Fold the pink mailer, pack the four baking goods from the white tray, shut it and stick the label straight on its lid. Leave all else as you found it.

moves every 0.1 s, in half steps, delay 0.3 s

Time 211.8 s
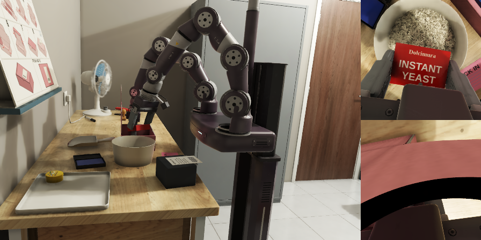C511 R444597624493600498479500598013e480479616 L465566540473596511568511572074e526460517

L467500631496552488500
L469504627496550488500
L475528600497540490500
L483562556500524496500
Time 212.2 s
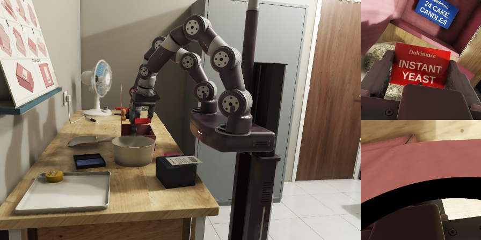C511 R444597624493600498478500598013e481479616 L461566567488598514589505544074e518465529

L491590518
L495598502
L496592499502500501500
L498576499
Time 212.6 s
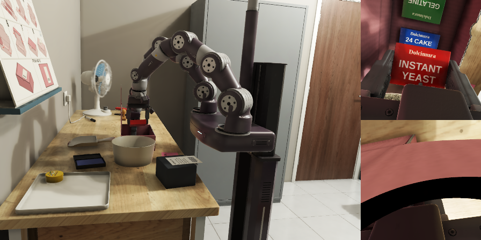C511 R444597624493600498479500598013e481479616 L457574584497599513598500522074e508478542

L501552498
hold
hold
hold
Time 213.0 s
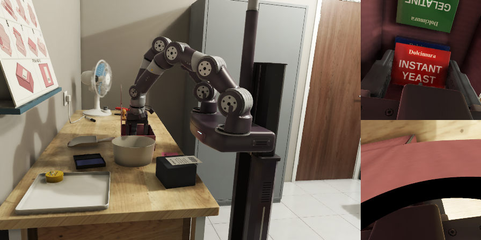C511 R444597624493600498479500598013e481479616 L456593584497599514598500522074e501490546

L503508497
L503514499
hold
hold
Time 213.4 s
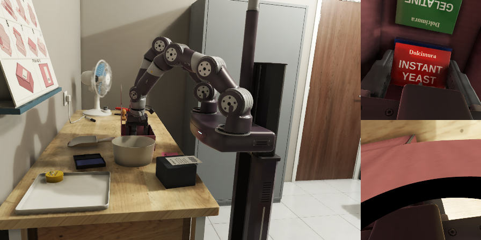C511 R444597624493600498479500598013e481479616 L456594584496599514598500522074e501490546

hold
L503504499500500500511
hold
hold
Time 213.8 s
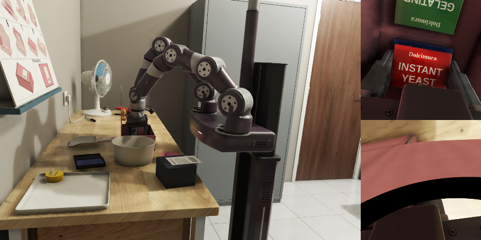C511 R444597624493600498479500598013e480479616 L456595584497599514598500522074e500491546

hold
L503490499
L504454501
L506416502
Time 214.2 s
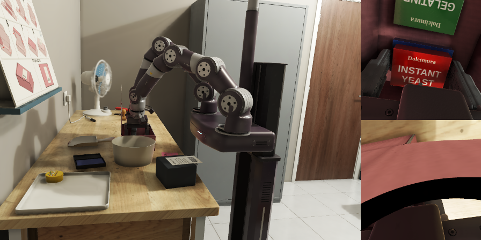C511 R444597624493600498479500598013e481479616 L456596584497599514598500522085e500491546

L512396490
L520400469500494500500
L527424435502472505500
L531452403505452508500
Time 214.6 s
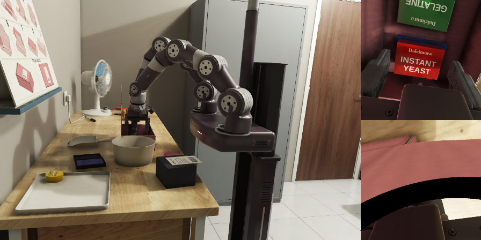C511 R444597624493600498479500598013e481479616 L457582584497599514598500522085e505483543

L534470382506438511500
L532480377508434512500
L530484377508432512500
L522486376506434511500
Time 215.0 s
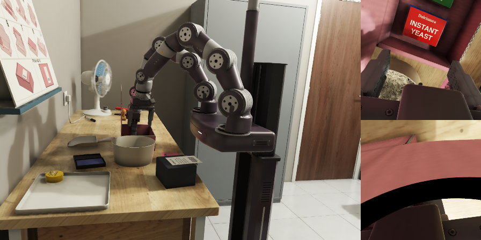C511 R444597624493600498479500598013e480479616 L461570570489598516590504544085e513471535

L491490379505442510500
L454496384503452508500
L424502392504460506500
L411504397502466505500
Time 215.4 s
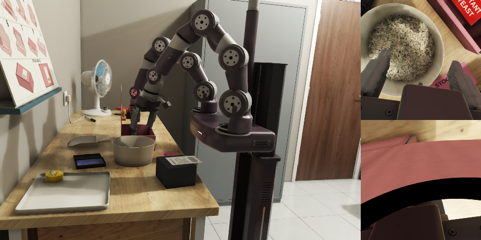C511 R444597624493600498479500598013e480479616 L465567545473596513560506580085e525462521

L405504400502468507500
L405502400502470507500
L405502400502470507500
L406504398502468507500
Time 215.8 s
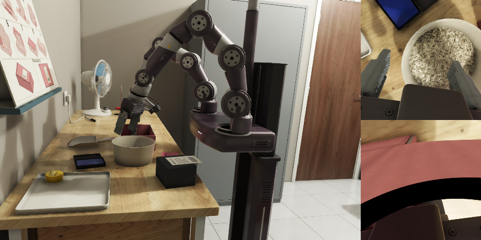C511 R444597624493600498478500598013e480479616 L449568523467594508536505593085e519463514

L410516399503466510500
L412528400503462510500
L417544404503458510500
L422558408503458510500
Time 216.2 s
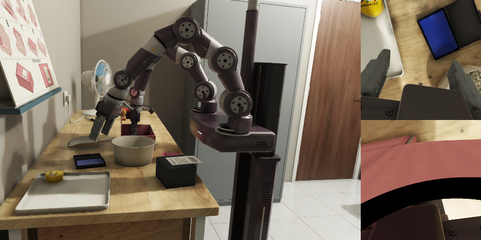C511 R444597624493600498479500598013e481479616 L427570501462592502512503599085e505473504

L429576422503466510500
L438584442502476507500
L463558467500486504500
L488522487
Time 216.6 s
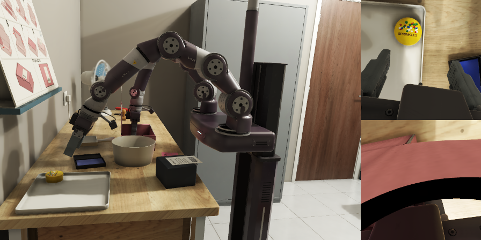C511 R444597624493600498478500598013e481479616 L412579485458591494487501599085e495484498

hold
hold
hold
hold
